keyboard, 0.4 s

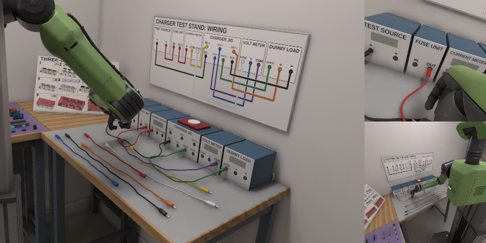R -221 481 1285, -12 95 27, 82 -6 57, 7, tips 17 31 106, 18 62 108, 6 43 75, -10 41 66. Base. Camera 536, 3 31 95, 99 -11 0

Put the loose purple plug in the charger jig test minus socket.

> d5 s5 e3
